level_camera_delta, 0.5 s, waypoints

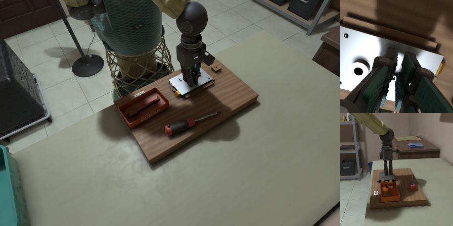R 42 559 536, 1 100 0, -85 0 -52, 9. Base. Camera 640, -5 82 57, 100 6 0

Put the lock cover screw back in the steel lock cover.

R500502500500500500491 B500500500
